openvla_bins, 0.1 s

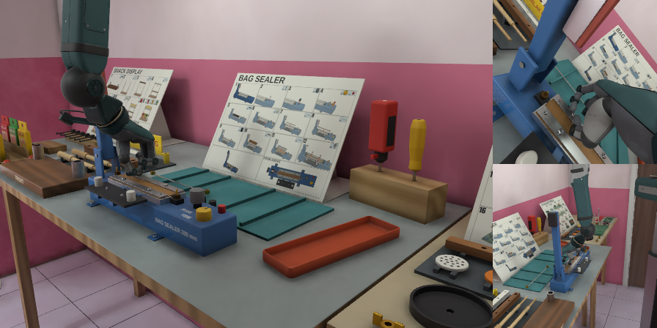R -228 27 928, 8 96 27, 56 -26 79, 0, tips 11 38 105, 25 54 108, 7 45 69. Base. Camera 1138, -1 -96 -26

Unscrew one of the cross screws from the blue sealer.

128 128 128 128 128 128 0 130 127 128 126 129 128 128 128 128 128 128 128
